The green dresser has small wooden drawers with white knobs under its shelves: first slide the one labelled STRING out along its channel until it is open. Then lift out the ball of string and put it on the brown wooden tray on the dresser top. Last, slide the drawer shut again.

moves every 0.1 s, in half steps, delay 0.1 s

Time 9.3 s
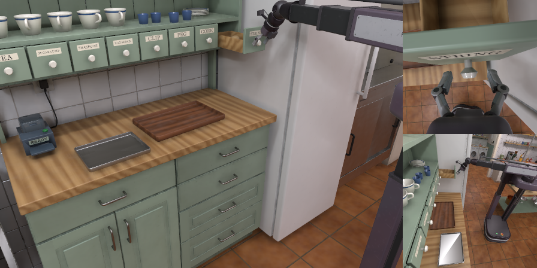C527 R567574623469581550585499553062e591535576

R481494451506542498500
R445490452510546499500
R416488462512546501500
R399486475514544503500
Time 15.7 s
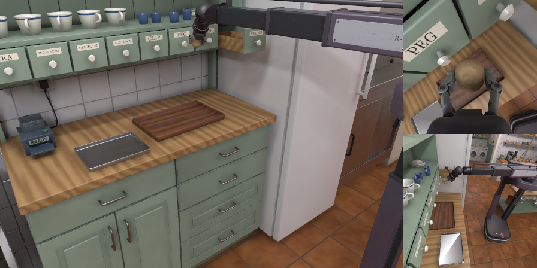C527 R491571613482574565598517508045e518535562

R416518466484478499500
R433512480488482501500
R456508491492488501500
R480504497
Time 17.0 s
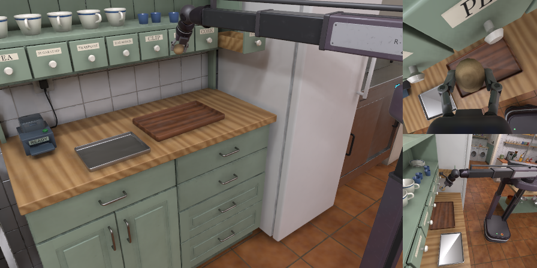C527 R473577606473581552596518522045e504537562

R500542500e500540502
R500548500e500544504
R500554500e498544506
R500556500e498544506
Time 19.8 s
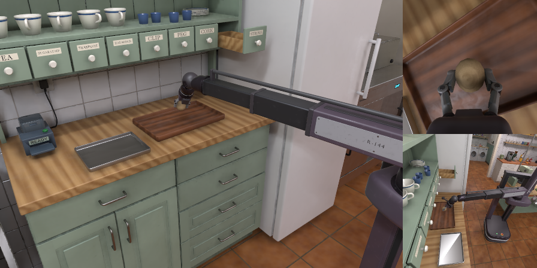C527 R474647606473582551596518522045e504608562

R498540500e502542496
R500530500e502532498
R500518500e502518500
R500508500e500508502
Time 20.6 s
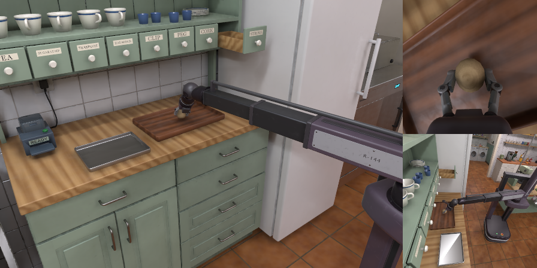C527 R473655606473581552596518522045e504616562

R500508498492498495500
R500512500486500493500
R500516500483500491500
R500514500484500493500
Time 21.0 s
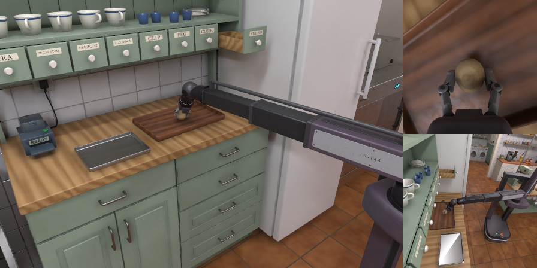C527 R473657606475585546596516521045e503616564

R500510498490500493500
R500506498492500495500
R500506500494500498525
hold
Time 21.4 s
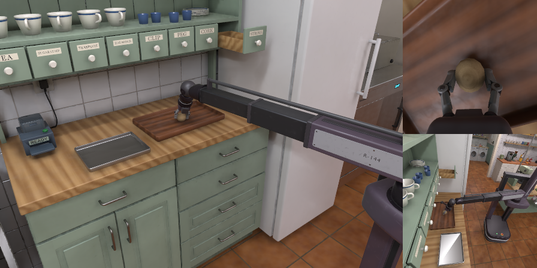C527 R473659606479590539597514520045e501616568

hold
hold
hold
hold
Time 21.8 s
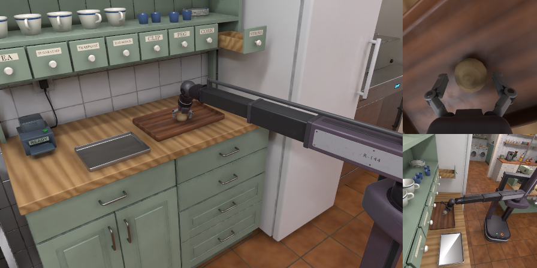C527 R474660606479590539597514520070e501616568

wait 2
R500498500
R500492500e500492498
R500484500e500484498
R500474500e500476498
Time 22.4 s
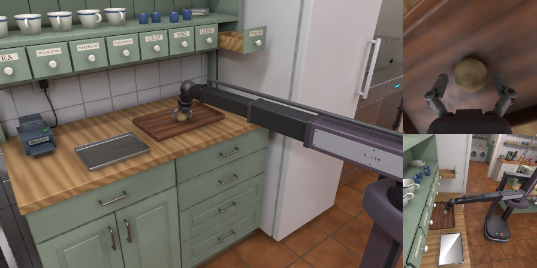C527 R474659606479590539597514520070e501614568

R500468500e500468498
R500460500e500462498
R500452500e500458496
R500446498e502456494
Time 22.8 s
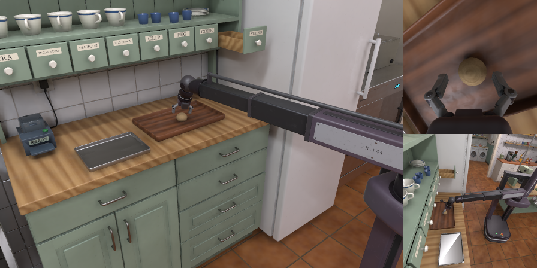C527 R474652606479590539597514520070e501609568

R500444498e502456494
R500444500e500456496
R500444500e500456498
R500446500e500456498
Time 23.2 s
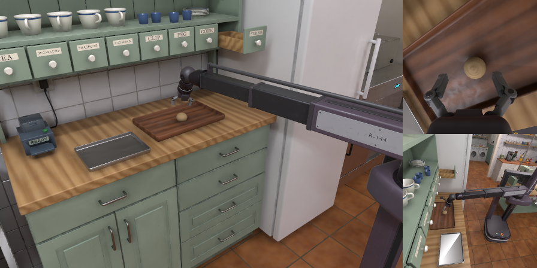C527 R474641606478589540597514520070e501596567

R500448500e498456500
R500448500e498456500
R500444500e500456498
R500444500e500456498
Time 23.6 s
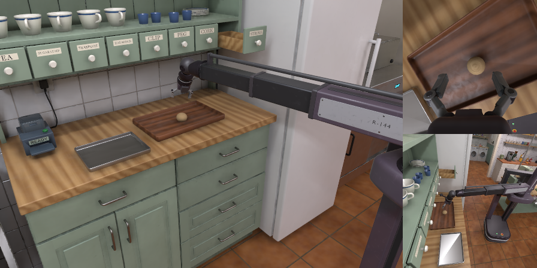C527 R474632606479589540597514520070e501588568

R500448500e498456500
R498448500e498456500
R500446500e500456498
R500446500e500456498
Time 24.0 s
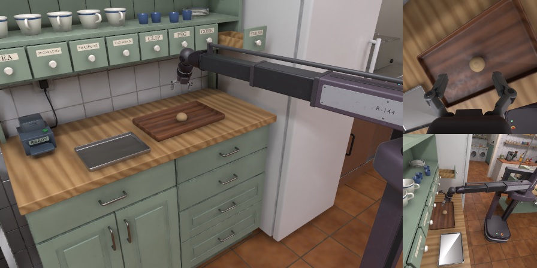C527 R474622606479589540597514520070e501578568

R500446500e500456498
R500444500e500456498
R500446500e500456498
R500448500e498456500
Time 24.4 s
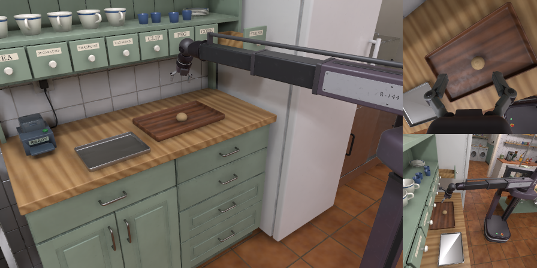C527 R474611606478589540597514520070e501566567

R500446500e500456500
R500446500e500456498
R500444500e500456498
R500446500e500456498
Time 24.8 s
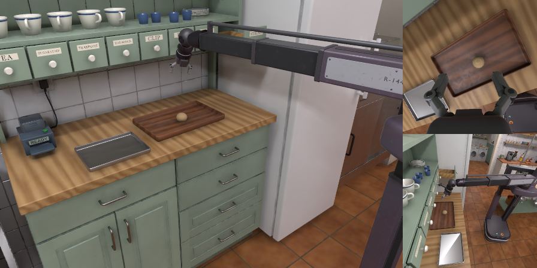C527 R474602606479589540597514520070e501558568

R500448500e498456500
R498446500e498456500
R498450500e498456500
R500456500e498456502
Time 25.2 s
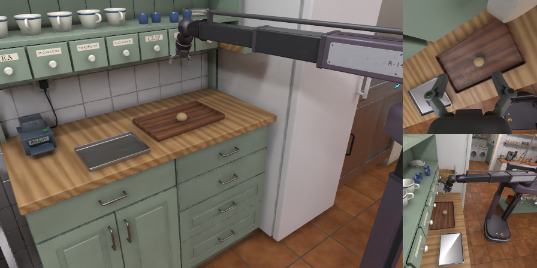C527 R473591606479589540597514520070e501546568

R500464500e498462504
R500476500e500476500
R500488500e500490500
hold
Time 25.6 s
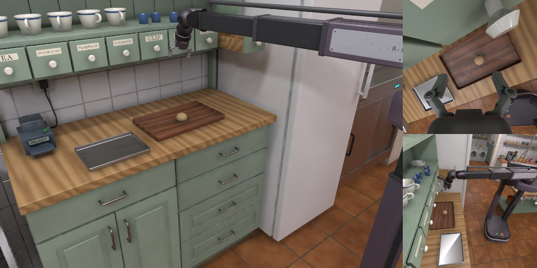C527 R474584606479590539597514520070e501540568

hold
R518500499
R538500499502498500500
R566498500502494500500
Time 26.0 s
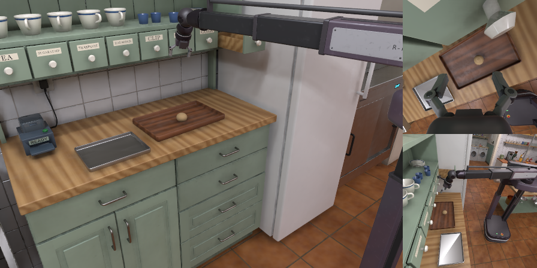C527 R475584606479590539597514520070e502540568

R590498500502492498500
R604496499502492498500
R608496499504492500500
R610498499504492500500
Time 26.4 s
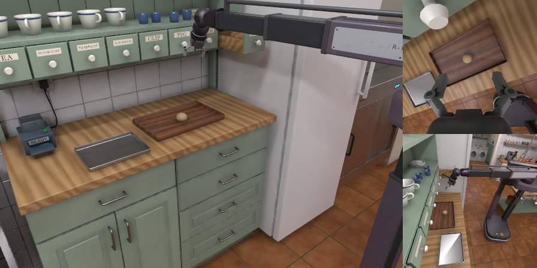C527 R496583606477589539596513526070e526540566

R612498501504492498500
R610498503504492498500
R610498501502492498500
R610498503504492498500
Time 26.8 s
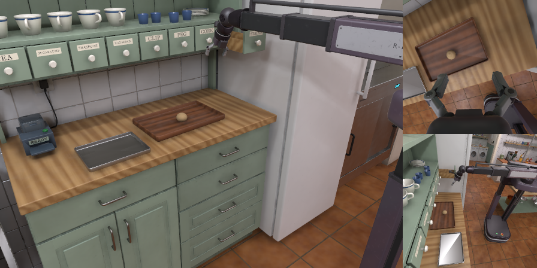C527 R518583606475588540594512532070e544540565

R610496507504492498500
R609496511504490498500
R609498515504490498500
R607498521506490498500
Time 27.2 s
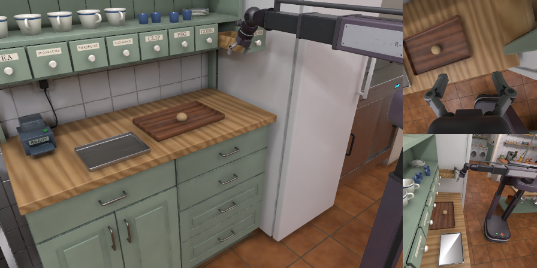C527 R542582607473587541592510539070e567540565

R602496531508488499500
R587492546512484499500
R566488559516482499500
R532486556516484499500
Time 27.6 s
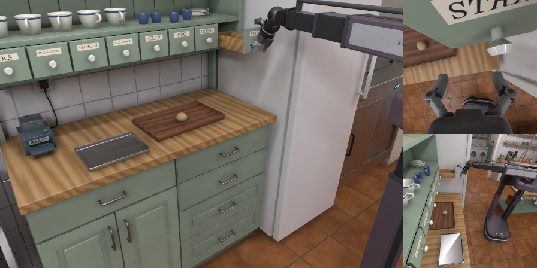C527 R564581614469585544587507548070e588540569

R501488548516488499500
R481490539512490501500
R478494531508494501500
R478496529
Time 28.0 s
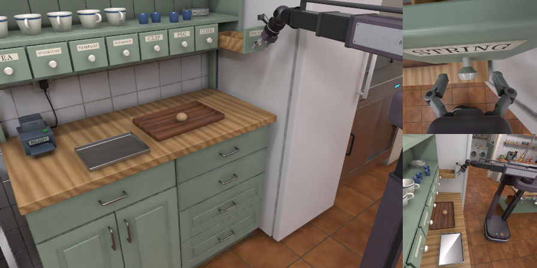C527 R566579626464579549581501558070e591540578

R476498528
R469500540
R456500557
R447500571
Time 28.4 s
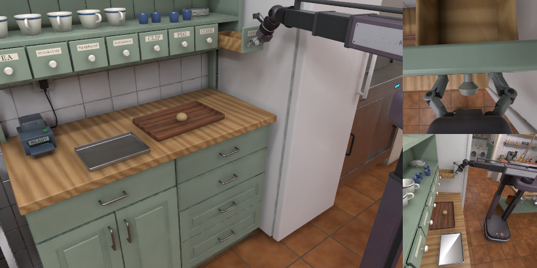C527 R562579632464579550581500558070e587540584

R445500574
R443500576
R443500576
R443500574
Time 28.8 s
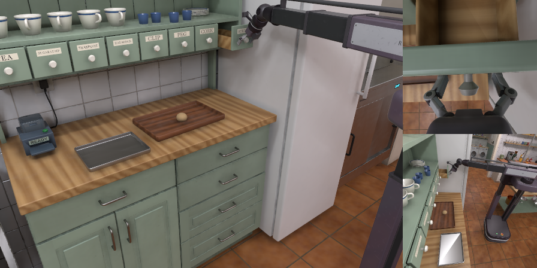C527 R549579650464579550581500558070e574540603

R445500573
R454500561
R463500548
R476500532
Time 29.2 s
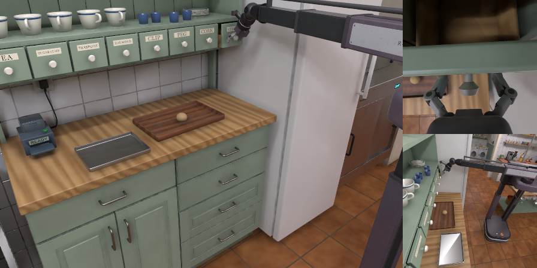C527 R540579663464579550581500558070e566540614

R485498519
R491498509
hold
hold
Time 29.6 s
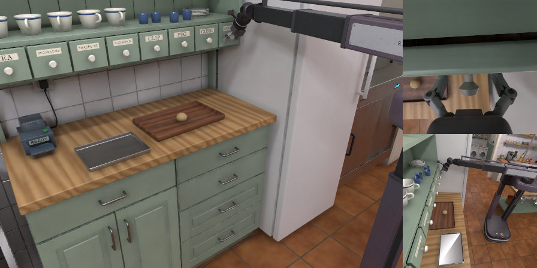C527 R537579667464579550581500558070e563540619

R502500494
R511500481
R529500458
R544498439
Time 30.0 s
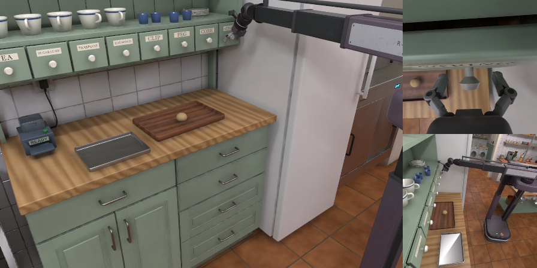C527 R538579664464579550581500558070e564540617

R551498431
R546500435
R535500452
R522500469
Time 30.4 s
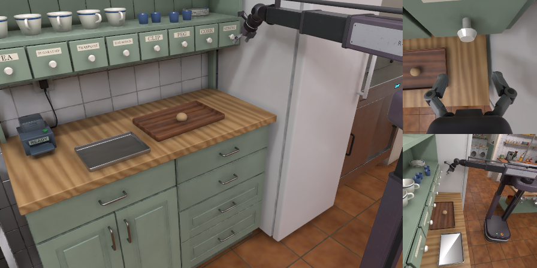C527 R549579650464579550581500558070e574540603

R509500485
hold
hold
hold
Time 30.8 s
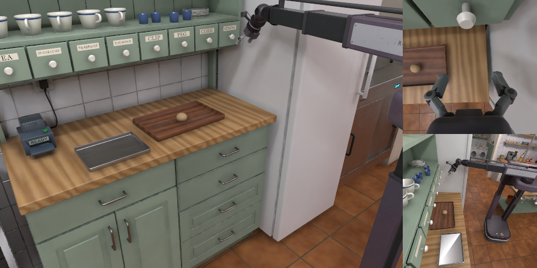C527 R551579647464579550581500558070e577540599

hold
hold
hold
hold
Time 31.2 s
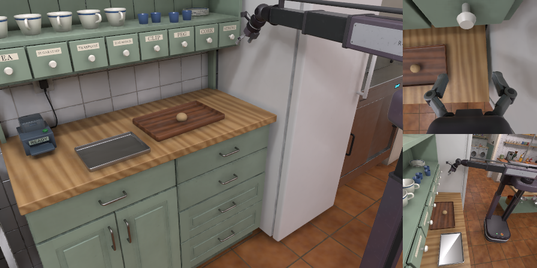C527 R551579647464579550581500558070e577540599

hold
hold
hold
hold
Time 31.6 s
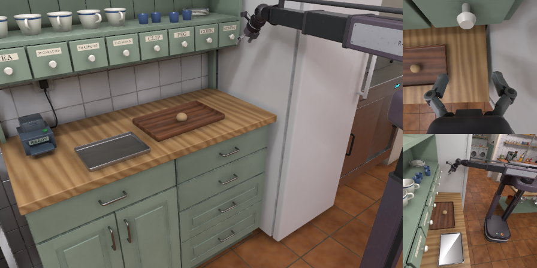C527 R551579647464579550581500558070e577540599

done
